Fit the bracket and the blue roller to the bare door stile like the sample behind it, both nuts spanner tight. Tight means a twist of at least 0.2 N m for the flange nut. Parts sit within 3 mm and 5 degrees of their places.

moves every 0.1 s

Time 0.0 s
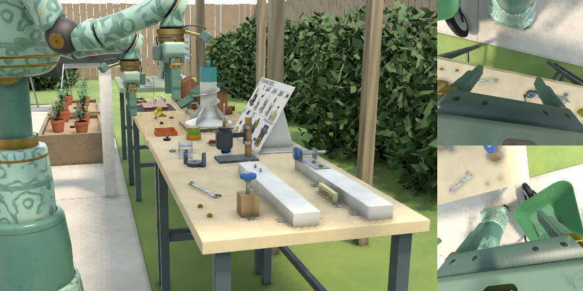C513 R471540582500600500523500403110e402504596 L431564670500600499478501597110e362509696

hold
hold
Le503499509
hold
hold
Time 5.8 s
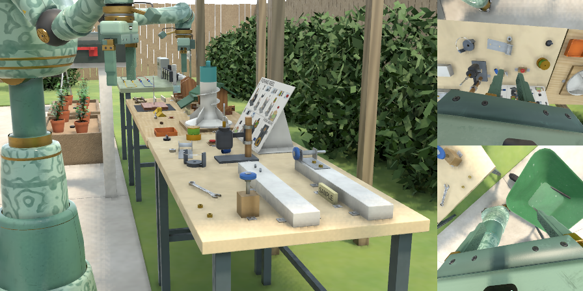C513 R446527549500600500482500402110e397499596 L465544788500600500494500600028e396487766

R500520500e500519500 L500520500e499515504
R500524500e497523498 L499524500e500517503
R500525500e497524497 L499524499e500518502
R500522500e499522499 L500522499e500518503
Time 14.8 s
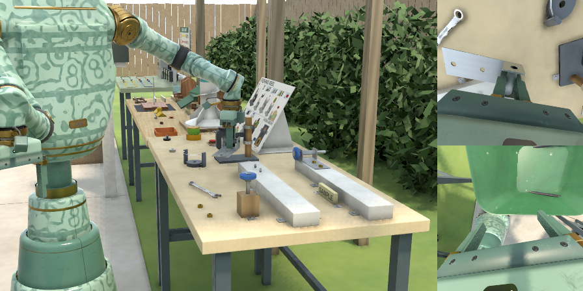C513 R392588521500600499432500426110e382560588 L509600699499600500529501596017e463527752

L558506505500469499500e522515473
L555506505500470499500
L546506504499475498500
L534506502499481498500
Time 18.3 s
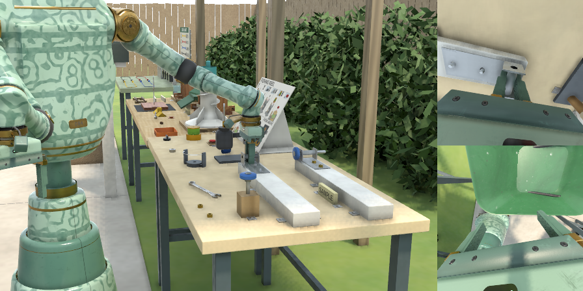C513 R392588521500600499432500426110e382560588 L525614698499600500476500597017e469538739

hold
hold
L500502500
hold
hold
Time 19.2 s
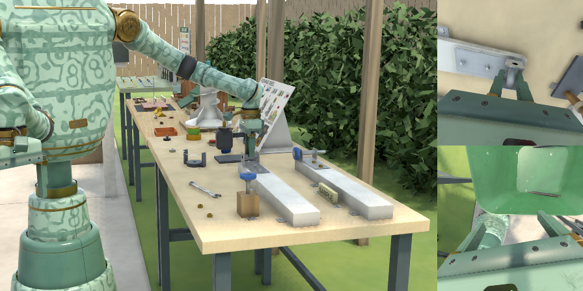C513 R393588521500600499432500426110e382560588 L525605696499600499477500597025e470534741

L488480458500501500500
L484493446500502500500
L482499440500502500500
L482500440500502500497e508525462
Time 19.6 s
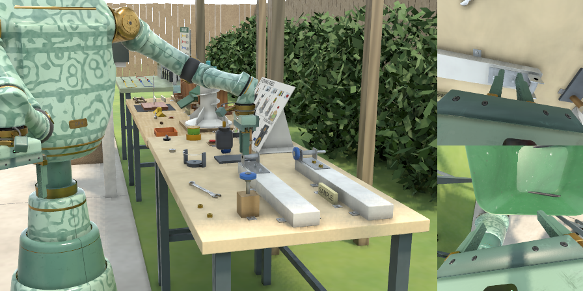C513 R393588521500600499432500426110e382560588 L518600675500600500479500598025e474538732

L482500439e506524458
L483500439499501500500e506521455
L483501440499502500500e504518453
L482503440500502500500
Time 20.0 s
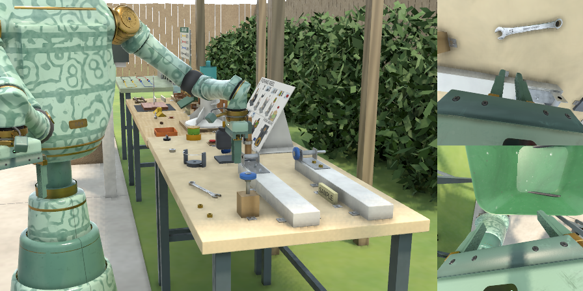C513 R392588521500600499433500426110e382560588 L511600648499600500482500598022e477548713

L482505440500502500500
L482508440
L483512441499502499500
L483516442499502499500
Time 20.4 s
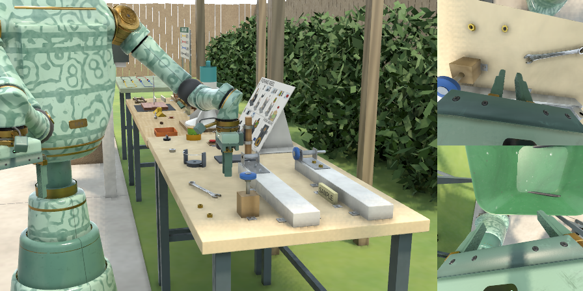C513 R393588521500600499432500426110e382560588 L503604623500600501485499599022e476552690

L483518445499502500500
L485518449
L488518457499501499500
L491517468499501499500
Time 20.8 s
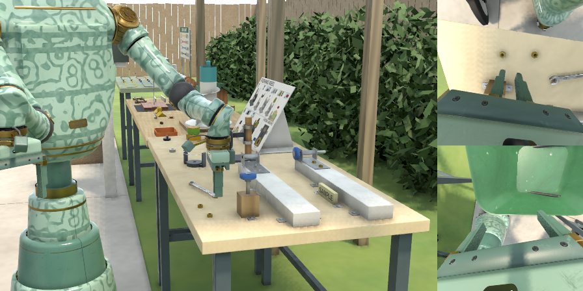C513 R392588521500600499432500426110e382560588 L497610602499600501487499599022e470552668

L495515483
L498512495
L500507501
L500503501
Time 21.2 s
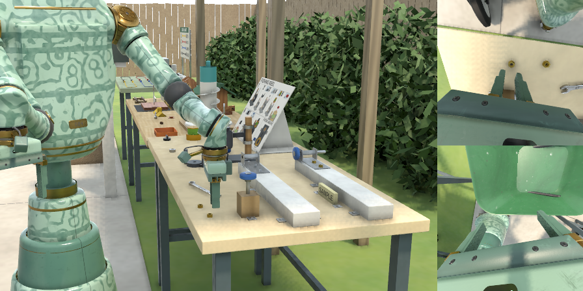C513 R393588521500600499432500426110e382560588 L495616596500600500487500599022e468551663

L500501501500500500500
hold
hold
L495506500500499500500
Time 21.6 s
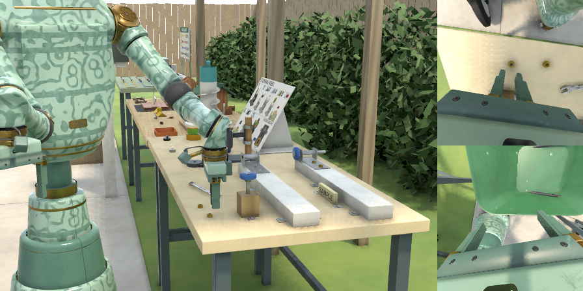C513 R392588521500600499432500426110e382560588 L495616596500600500487500599022e468551663

L491512499500497500500
L491515499
L494514499499498500500
L497513500
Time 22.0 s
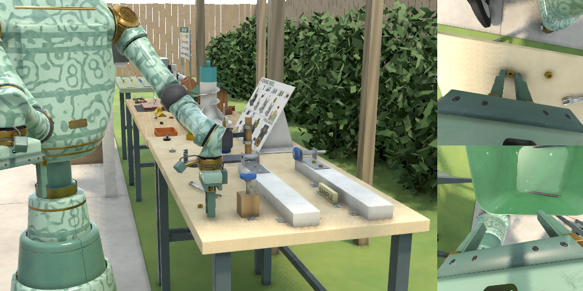C513 R392588521500600499432500426110e382560588 L492623595500600500484500599022e466552662

L499510501
L500506501
hold
hold
hold
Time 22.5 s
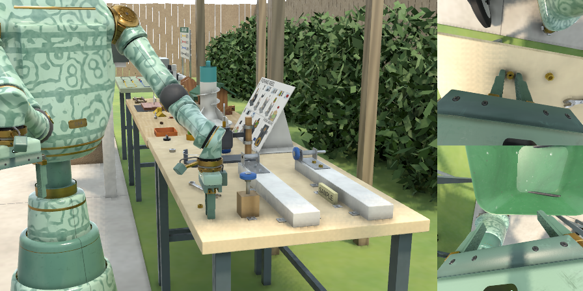C513 R392588521500600499432500426110e382560588 L492623595500600499484500599022e465552661

L499502501
L499498500
L498497500
hold
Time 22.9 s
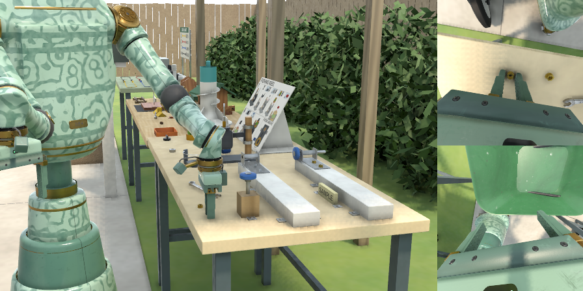C513 R393588521500600500432500426110e382560588 L492623595500600500484500599022e465553662

hold
L500499500
L500499500500500500488
hold
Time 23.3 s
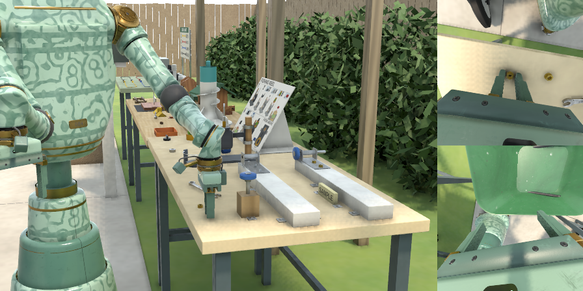C513 R393588521500600499432500426110e382560588 L492623595500600500484500599017e465553662

hold
hold
hold
L500499500500500500497
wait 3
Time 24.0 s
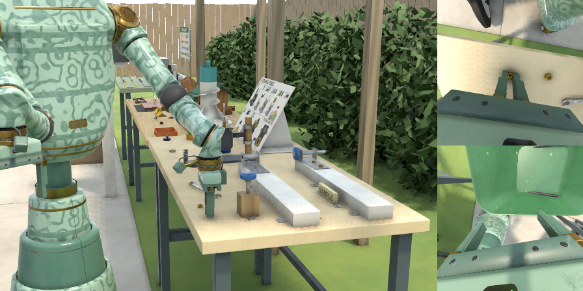C513 R392588521500600499432500426110e382560588 L492623595500600500484500599013e465553662

L500490502500500500495
L502480506
L509478522500495500500
L515481538501490500500
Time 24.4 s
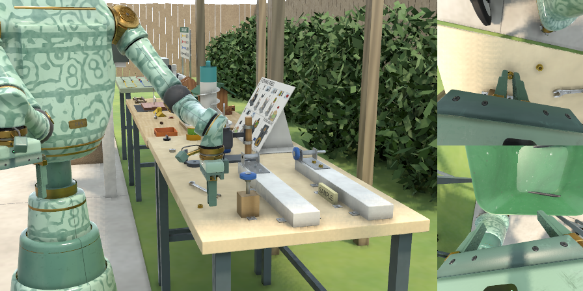C513 R392588520500600500432500426110e382560588 L493616599500600499481501598012e467554668

L520483550501487500500
L523484556500486500500
L524484558500486501500
L523484558501485501500
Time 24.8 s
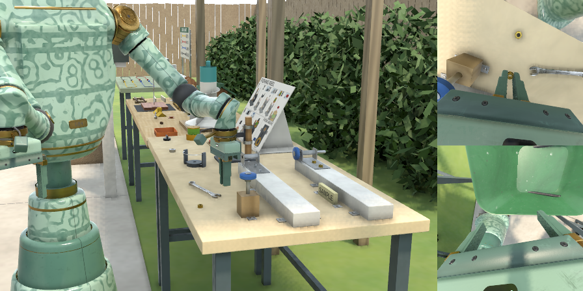C513 R392588521500600500432500426110e382560588 L504608624500600499460501592012e472555689

L523486558501485500500
L524489559501485500500
L525491559501485500500
L524493559500486500500
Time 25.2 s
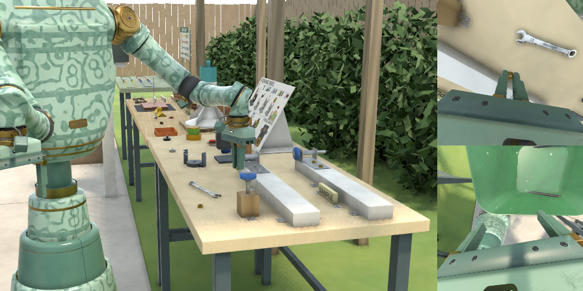C513 R393588521500600500432500426110e382560588 L515604649501600500440500580012e475551709

L524494559500486500500
L524495558500486500500
L523497556500486500500
L522498553501487500500
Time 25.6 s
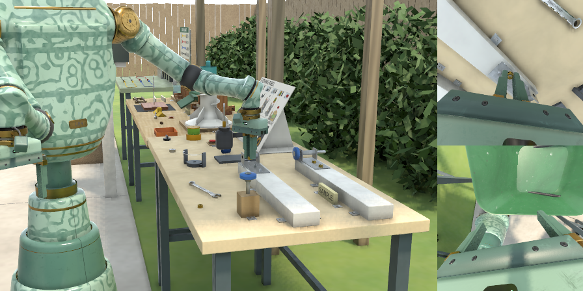C513 R393588521500600500432500426110e382560588 L525603674500600499425501566012e475543726

L519499545501489500500e497489519
L515500535501491500500e496494513
L508503520500495500500
L503505509
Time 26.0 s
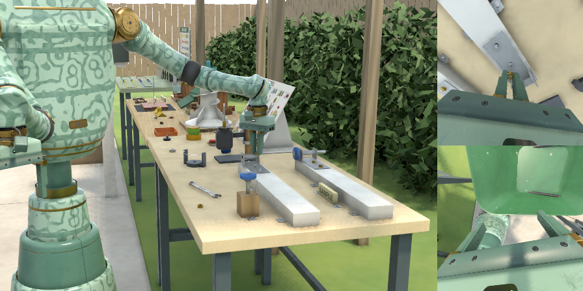C513 R392588521500600499432500426110e382560588 L530603687500600500418500558012e474540732

L501505502
L500503500
hold
L499501500
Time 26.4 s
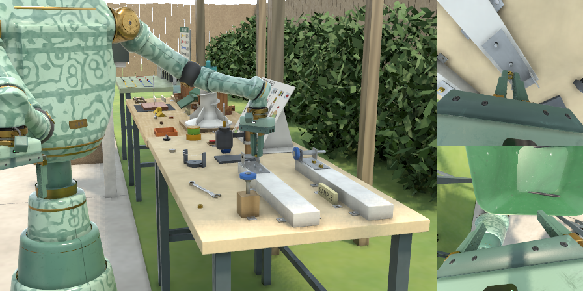C513 R393588521500600499432500426110e382560588 L530605687500600500418500558012e473540731

hold
hold
hold
L497505496
L495510492
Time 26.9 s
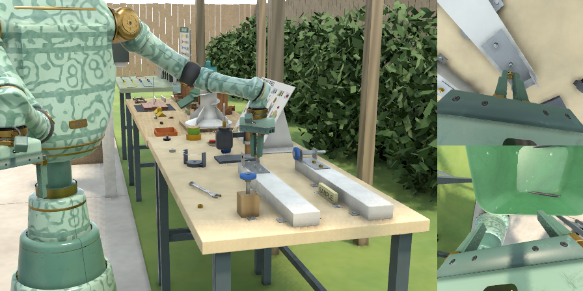C513 R393588521500600499432500426110e382560588 L530606686500600500418500558012e473541731

L495511493
L498509496500498500500
L499507499500490500500
L500505500500481499500
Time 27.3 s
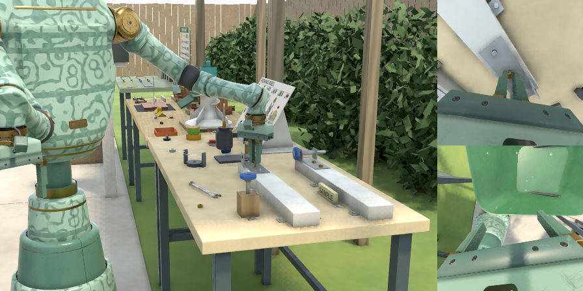C513 R392588521500600499432500426110e382560588 L529610684500600500415500553012e473543729

L500503500500477499500
L499503500500477500500
L499504499499478500500
L499503499499481500500
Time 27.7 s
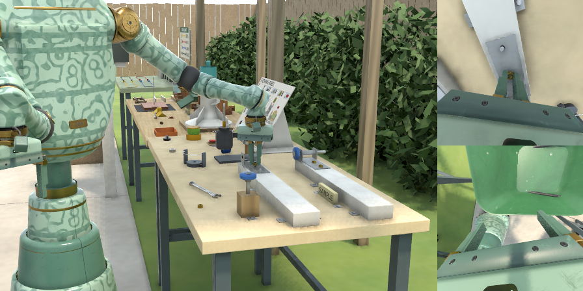C513 R393588521500600499433500426110e382560588 L529612684500600500402500522013e472544729

L499501499500489500500
L499500499
hold
hold
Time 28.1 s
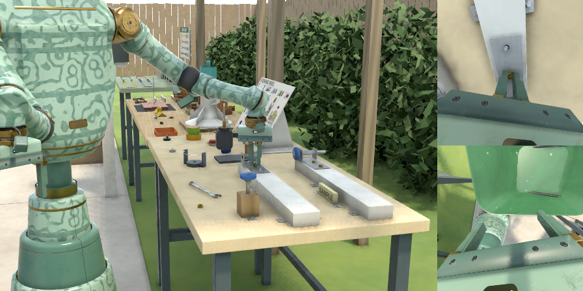C513 R393588521500600499432500426110e382560588 L529612684500600501401500512012e472544728

L499500500500524500507
L499500500500548501500
L499500500500557501500e500499500
L499500500500557501500
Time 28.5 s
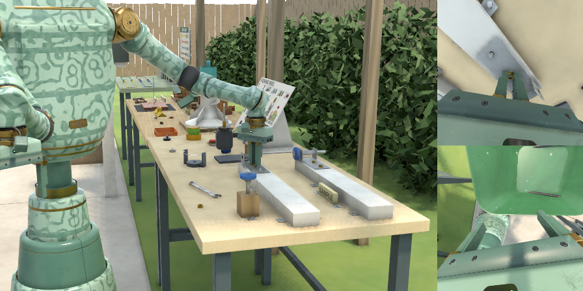C513 R393588521500600499432500426110e382560588 L529612684500600500429500571013e472544729

L500500500500558501500
L500500500501558501500
L500500500501558501500
L500500500500558501500
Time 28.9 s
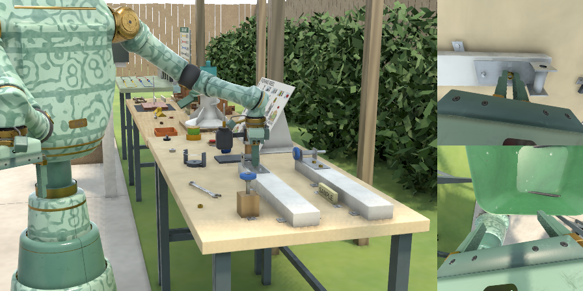C513 R392588521500600499432500426110e382560588 L529612685500600500507500600013e473542729

L500500500500558501500e500500501
L500500500500558500500
L500500500500557500500
L500500500501558500500
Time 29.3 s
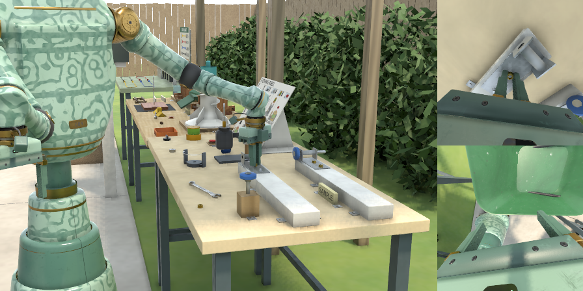C513 R392588521500600499432500426110e382560588 L529612685500600500573500568013e473542730

L500500499501558501500
L500500499501558501500
L500500499500558501500e499501499
L500500499500558501500
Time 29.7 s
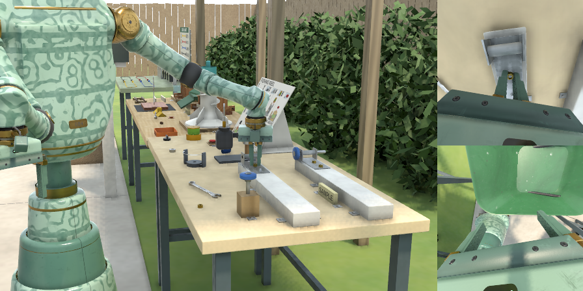C513 R393588521500600499432500426110e382560588 L529612685500600500599500489013e474541730

L500500499500558500500
L500500499500558500500
L500500499500558501500
L499500499500557501500
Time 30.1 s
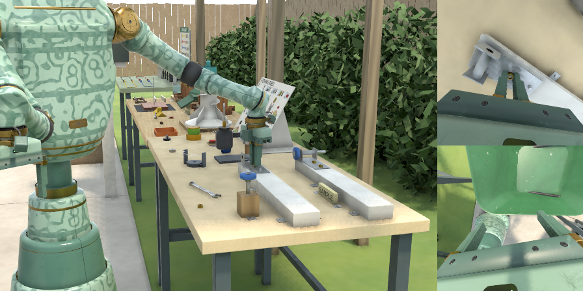C513 R392588521500600499432500426110e382560588 L529612685500600500547500412013e474540730

L499500499500558501500
L499500499500558501500e500501499
L499500499500558501500
L499500499500558500500
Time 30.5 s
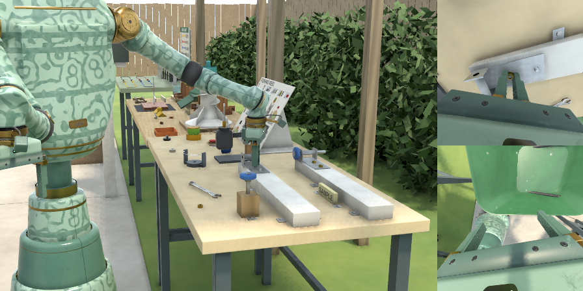C513 R392588521500600499432500426110e382560588 L529612684500600500464500407013e475540730

L499500499500558500500
L499500499500554501500
L499500500500534501500
L499500500500512500510
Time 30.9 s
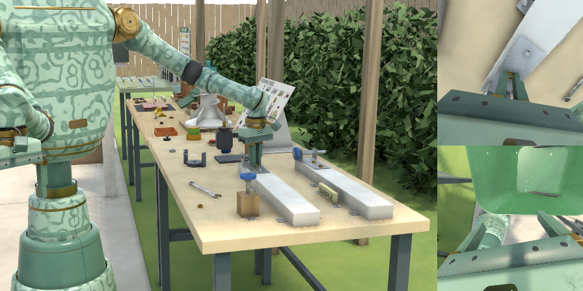C513 R393588521500600499432500426110e382560588 L529612684500600500417500444013e475539730

L499500500500502500500
hold
L500499500
L500499500500496500500
L500499500500476500500
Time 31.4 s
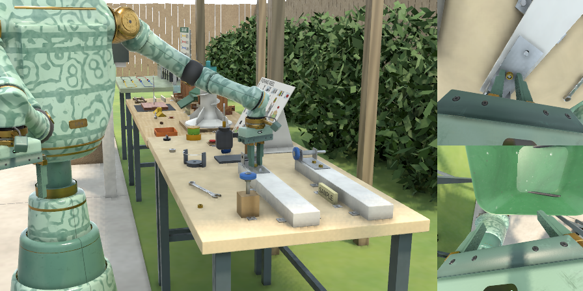C513 R393588521500600499432500426110e382560588 L529612684500600500418500443023e475539730

L500500501500454500500e498504498
L500500501500443499500
L500500501500441499500
L500499500500441499500
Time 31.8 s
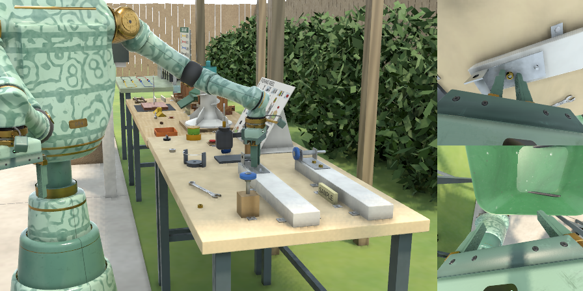C513 R393588521500600499432500426110e382560588 L529612684500600500479500402023e475540730

L500499500500441499500
L499499500499441499500
L499500501499441500500
L500500501500441500500e498504498
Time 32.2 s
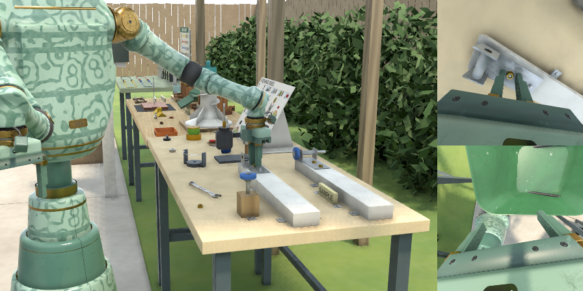C513 R392588521500600499432500426110e382560588 L529612685500600500562500421023e474540730

L500499500500441499500
L499499500500441499500
L499499500500442500500
L499500500499442500500
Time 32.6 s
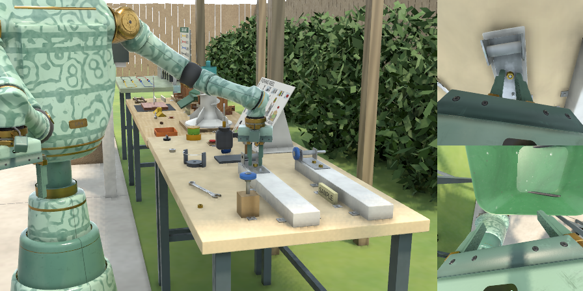C513 R392588521500600499432500426110e382560588 L529612685500600500599500486023e474541730

L500500500499441499500
L500500500500441499500e498504499
L499500500500441500500
L499500500500441500500
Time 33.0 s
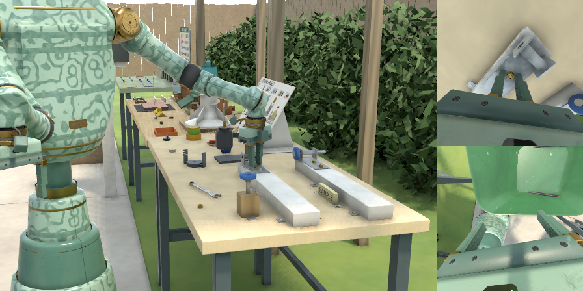C513 R392588521500600499433500426110e382560588 L529612684500600500575500567023e473542729

L500499500500441499500
L500499500500441499500
L499499500499441499500e497504498
L500500500499442499500
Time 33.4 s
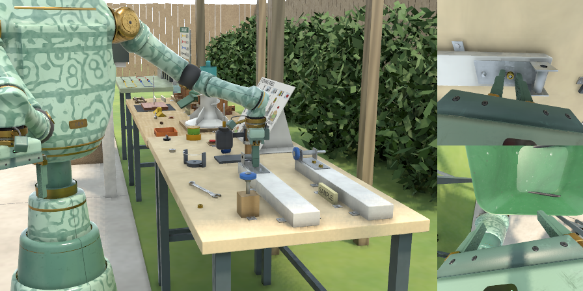C513 R393588521500600499432500426110e382560588 L529612684500600500486500599023e473543729

L499500500499442499500
L500499500500441499500
L500499499500445500488
L500500499499465500500
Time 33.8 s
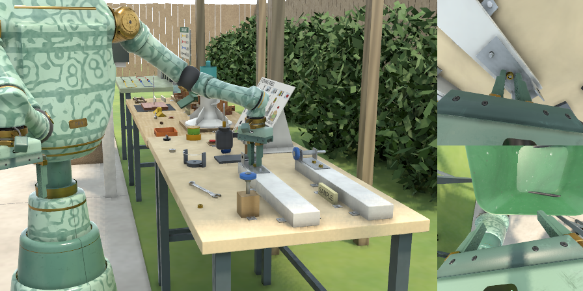C513 R392588521500600499432500426110e382560588 L529612684500600501416500555013e472544728

L500500500499487500496
hold
hold
hold
L500500500501524500500
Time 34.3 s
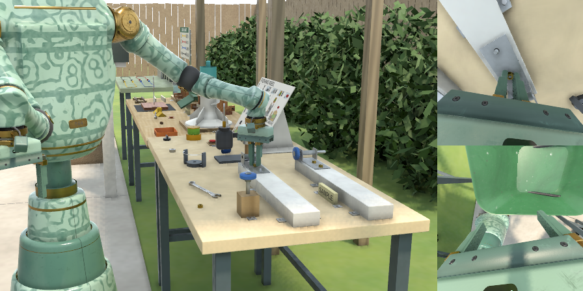C513 R392588521500600499432500426110e382560588 L529612684500600500411500545013e472544728

L500500500501549500500
L500500500500558500500e500500501
L500500500500558501500
L500500500500559501500
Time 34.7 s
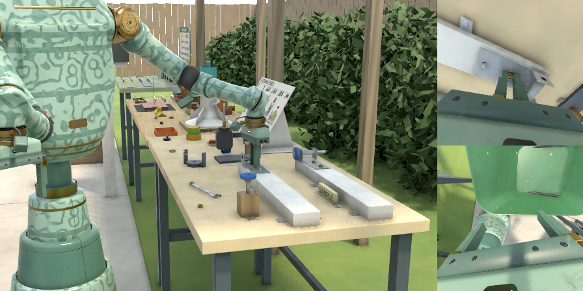C513 R392588521500600499433500426110e382560588 L528612684500600500468500595013e472543729

L500500500500559501500
L500500500500559500500
L500500500500559500500
L500500500501559501500
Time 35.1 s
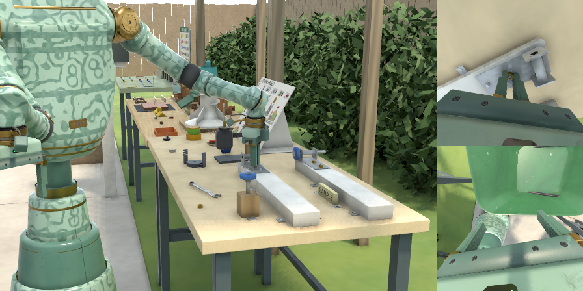C513 R392588521500600499432500426110e382560588 L529612685500600500552500585013e473542730

L500500499501559501500e501501498
L500500499500559501500
L500500499500559500500
L500500499500558500500
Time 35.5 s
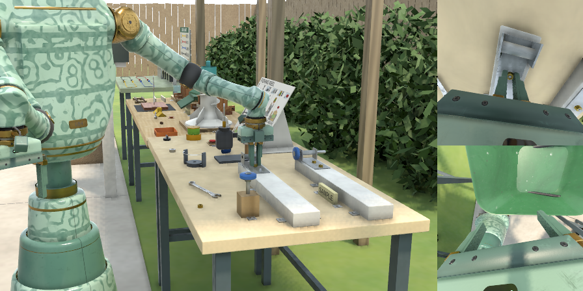C513 R393588521500600499433500426110e382560588 L529612685500600500599500515013e474541730

L500500499500558501500
L500500499500559501500
L500500499500559501500
L499500499500559501500e499501499
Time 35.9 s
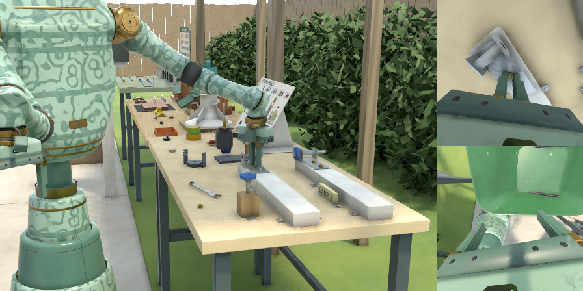C513 R393588521500600499432500426110e382560588 L529612685500600500575500434013e475540730

L499500499500559501500
L499500499500559500500
L499500499500559500500
L499500499500559501500
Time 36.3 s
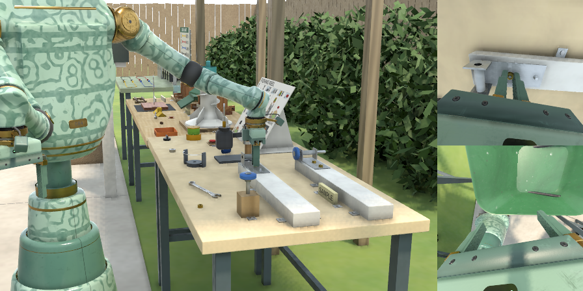C513 R393588521500600499432500426110e382560588 L529612685500600500509500400013e475540730

L499500499501559501500
L499500499501559501500
L499500500500555501500e499502500
L499500500500535501500
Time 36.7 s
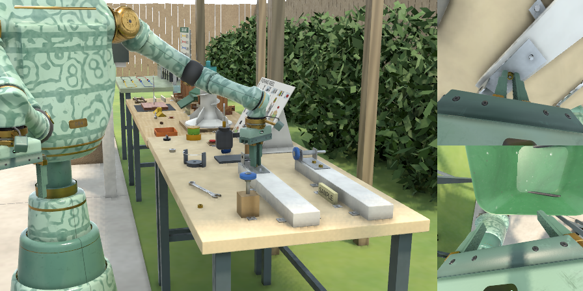C513 R392588521500600499433500426110e382560588 L529612684500600500423500436013e475539730

L499500500500513500510
hold
L500499500500496500500
L500499501500476500500
